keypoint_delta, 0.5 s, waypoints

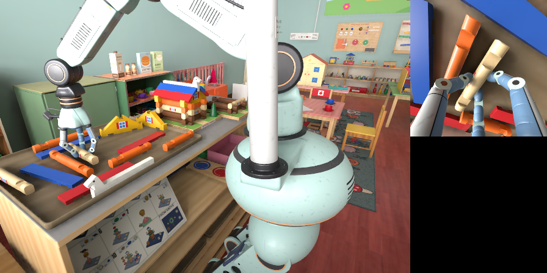R -398 343 674, 0 100 0, 59 0 80, 29, tips 0 -20 148, 21 12 147, -20 12 147. Base. Camera 1197, 0 40 92, 100 -1 0

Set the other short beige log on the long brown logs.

R505459506509500512492500488t500527485i489480491m510480492 B500500500
